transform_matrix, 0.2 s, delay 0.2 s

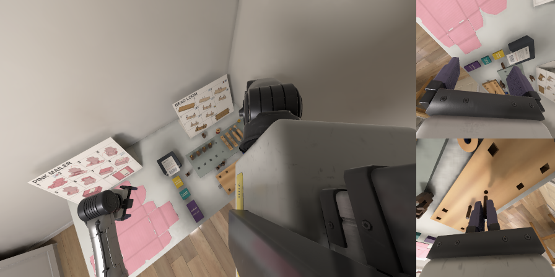R -93 -244 99, 0 0 -100, -100 -6 0, 9. L 497 5 328, 0 0 -100, 0 -100 0, 94. Base. Head -86 69. Camera 164 -56 975, 2 -36 -93, -100 -7 0
right matrix: 0.060 -0.998 -0.002 -0.093 -0.998 -0.060 0.000 -0.244 -0.001 0.002 -1.000 0.099; gripper: 0.009
left matrix: 1.000 0.001 0.000 0.497 0.001 -1.000 0.000 0.005 0.000 0.000 -1.000 0.328; gripper: 0.094
base: 0.000 0.000 0.000
head: -1.502 1.200

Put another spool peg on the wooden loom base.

right matrix: 0.060 -0.998 -0.005 -0.094 -0.998 -0.060 0.001 -0.243 -0.001 0.005 -1.000 0.082; gripper: 0.000
left matrix: 1.000 0.000 0.000 0.497 0.000 -1.000 0.000 0.004 0.000 0.000 -1.000 0.328
